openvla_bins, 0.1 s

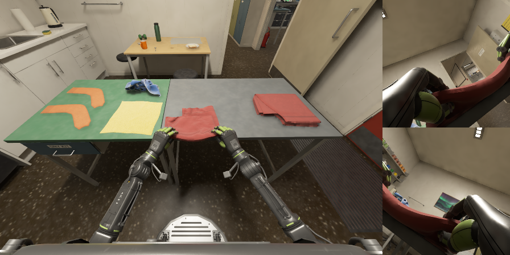R 116 31 639, -48 -29 83, -21 -88 -43, 6, tips 16 38 124, 21 59 126, 4 59 125, -13 55 122, -27 56 109. L -81 37 634, 49 -29 82, -21 87 43, 3, tips 16 -40 123, 21 -59 125, 4 -58 125, -13 -55 122, -28 -55 109. Base. Head 0 48. Camera 1328, 0 -67 -74

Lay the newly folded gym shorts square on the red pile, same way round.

128 123 126 121 128 128 0 128 128 128 128 128 128 128 128 128 128 128 128 128 128 128 128 123 126 121 128 128 0 128 128 128 128 128 128 128 128 128 128 128 128 128 128 128 128 128 128 128 128
